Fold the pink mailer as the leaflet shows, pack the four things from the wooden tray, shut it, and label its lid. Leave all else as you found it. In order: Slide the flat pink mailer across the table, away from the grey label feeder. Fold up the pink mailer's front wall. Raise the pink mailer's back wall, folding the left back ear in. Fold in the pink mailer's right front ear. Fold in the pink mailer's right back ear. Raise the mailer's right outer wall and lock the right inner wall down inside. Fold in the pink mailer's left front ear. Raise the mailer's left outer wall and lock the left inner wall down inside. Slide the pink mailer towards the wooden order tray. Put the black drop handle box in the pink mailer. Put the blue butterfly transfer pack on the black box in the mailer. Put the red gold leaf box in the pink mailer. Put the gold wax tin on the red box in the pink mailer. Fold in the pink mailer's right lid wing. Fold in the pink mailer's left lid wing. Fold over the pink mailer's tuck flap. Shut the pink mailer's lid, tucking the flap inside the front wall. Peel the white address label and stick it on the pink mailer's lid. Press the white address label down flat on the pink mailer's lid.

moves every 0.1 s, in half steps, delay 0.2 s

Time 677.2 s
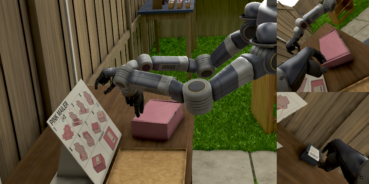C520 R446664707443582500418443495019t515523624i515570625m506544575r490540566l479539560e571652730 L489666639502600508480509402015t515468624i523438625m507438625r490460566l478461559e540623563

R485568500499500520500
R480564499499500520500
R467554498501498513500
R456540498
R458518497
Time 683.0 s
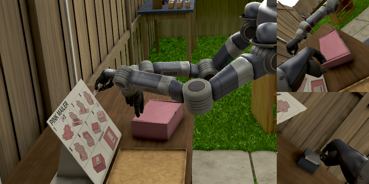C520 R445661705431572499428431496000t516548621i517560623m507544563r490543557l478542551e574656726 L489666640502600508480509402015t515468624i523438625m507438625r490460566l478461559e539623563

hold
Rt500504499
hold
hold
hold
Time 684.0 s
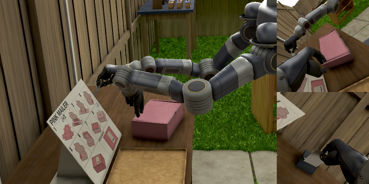C520 R447657705431572499428431495000t516548622i516560624m507545563r490543556l478542551e575656727 L489666640502600508480509402015t515468624i523438625m507438625r490460566l478461559e539623563

hold
R514498492501504502500
R542494477501516504500e529544452
R567490463501526508500e545562429
R578486463502530510500e552558424
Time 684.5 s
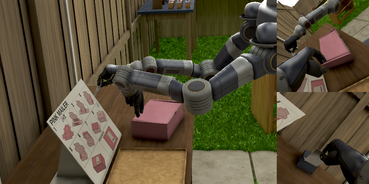C520 R449657703430572501428430497000t516548622i516560624m507545563r490543556l478542551e576658726 L489666640502600508480509402015t515468624i523438625m507438625r490460566l478461559e539623563

R579488465504530509500e549544433
R577488466504532509500e543532446
R576490464502532510500e535522458
R576488464502530510500
R578490463504526509500
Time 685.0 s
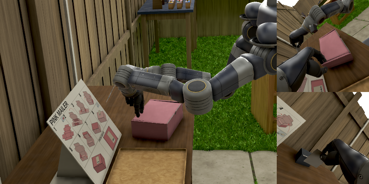C520 R469654694428565522436424515000t516548622i516560624m507545563r490543556l478542551e589671708 L489666639502600508480509402015t515468624i523438625m507438625r490460566l478461559e539623563

R582494462502518506500
R584498463
R587502464
R589504463
R589504463
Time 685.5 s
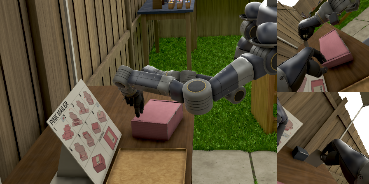C520 R491652684429561535443421523000t516548622i516560624m507545563r490543556l478542551e599676702 L489666639502600509480509402015t515468624i523438625m507438625r490460566l478461559e539623564

R581508466
R566514472
R547516482
R523510493
hold
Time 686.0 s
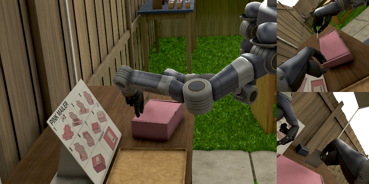C520 R511655675429561535443421523000t516548622i516560624m507545563r490543556l478542551e613679701 L489666639502600509480509402015t515468624i523438625m507438625r490460566l478461559e539623564

hold
hold
hold
R504514500
R504528500
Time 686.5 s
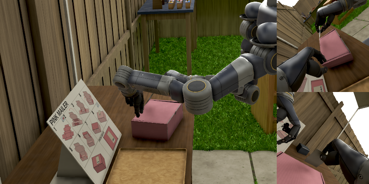C520 R512656675429561535443421523000t516548622i516560624m507545563r490543556l478542551e615679702 L489666640502600508480509402015t515468624i523438625m507438625r490460566l478461559e539623564

R506534500
R510532498
R516532498
R517530495
R519528495
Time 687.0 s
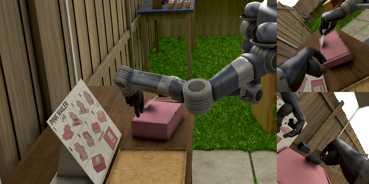C520 R514664675429561535443421523000t516548622i516560624m507545563r490543556l478542551e620679702 L489666640502600508480509402015t515468624i523438625m507438625r490460566l478461559e539623564

R519528495
R519530495
R519530495
R517528495
R516528498
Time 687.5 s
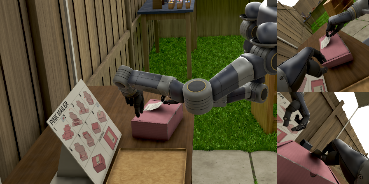C520 R519672673429561535443421523000t516548622i516560624m507545563r490543556l478542551e626679703 L489666640502600508480509402015t515468624i523438625m507438625r490460566l478461559e539623564

R514526499
R512518497
R508510499
hold
Rt500504499i501494499
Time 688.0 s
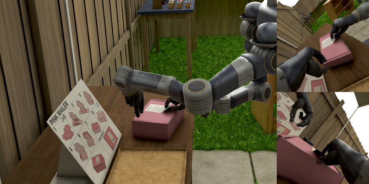C520 R522678672429561535443421523000t516548622i516560624m507545563r490543556l478542551e630679703 L489666640502600508480509402015t515468624i523438625m507438625r490460566l478461559e539623564

hold
Rt501507497i502489497 L505500507
Rt502519490i504478490m500500501r500499501l501499501 L516502541498504501500t500495499i500502499m500502499e487496522
Rt504530481i506467482 L526504578496508501500t500498500i500502500m500501500e479490540
Ri506467481l501500500 L531504595496508501500t500495499i500502499m500502499
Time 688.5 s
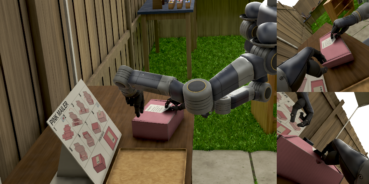C520 R522679672429561535443421523000t516549622i516560624m507545563r490543556l478542551e630679703 L489667641502600508480509402015t515468624i523438625m507438625r490460566l478461559e539623564

Rt504530481m500500499r500501499 L534506596496508501500t501492498i499504499m499504499r500500497l501500498
L535510594494510502500t500501500i500500501m500500501r500500501l501500500
Rl500500499 L534512592496510501500t500504501i501499501m500499501r500500501e481492567
Rm500501500 L532516593496508501500i501498501
L529520585496508501500
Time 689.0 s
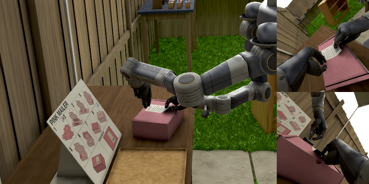C520 R522679672429561535444421523000t516550622i516559624m507544563r490543556l479542551e630679703 L498669666501600504471504404007t515463623i523441625m506441625r490460565l479461559e534622578

L520526552
Rt503523487i504474488 L509528518
R502494499500502500500t501508496i501491497 L502530499501500502500
R502490499t500499500i500501500 L501528497
R502488499t499498500i499502500 L501518497
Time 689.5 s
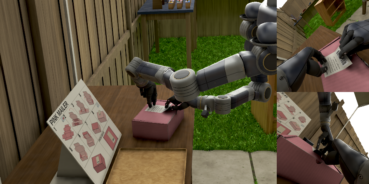C520 R522679672429561535444421523000t516550622i517559624m507545563r490543556l478542551e630679703 L503676681501600501467502406012t515467624i524440626m506440625r490460566l479461559e532623592

R502484499t500497500i500504500
R502484499t500498499i500505500
R502484499t499487500i499505501m500499504r500498503l500499504 Lt499500501
R504484499t499484500i499503501m500498507r500497504l500499503
R504484499t498485500i499500501m500498507r500498507l501498506
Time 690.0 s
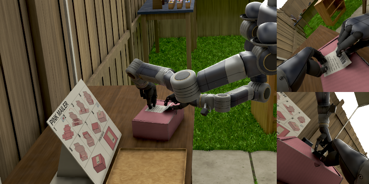C520 R522676672430561535443421524000t516542623i516564624m507545563r490543556l478542551e629679703 L503677681501600502467502406012t516467624i524440626m506440625r490460566l479461559e532624592

Rt498488500m500498504l500500503 Lt498501501
R509492494t498490500m500499503r500500504l500500503 Lt497502500
R524488490m500500502l500500502
R539484485t498493501m500500502r500500502 Lt496503500
R548484479r500500502 L499518498t494503501m500499501
